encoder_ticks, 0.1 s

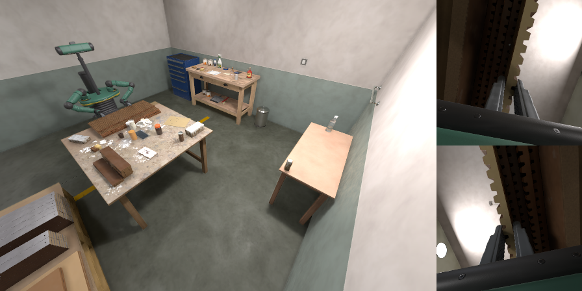R joints 57 93 34 135 134 94 33, 512 -202 936, 100 -1 0, 0 0 -100, 17. L joints 60 95 35 134 133 91 31, 514 200 936, 100 0 0, 0 0 100, 17. Torso joints 676. Base. Camera 2934 -789 2123, -44 60 -67, 80 60 0
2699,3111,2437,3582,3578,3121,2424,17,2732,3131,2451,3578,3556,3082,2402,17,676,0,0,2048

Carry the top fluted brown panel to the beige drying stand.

2708,3115,2415,3611,3554,3146,2413,0,2743,3135,2423,3604,3527,3107,2394,0,676,0,0,2048
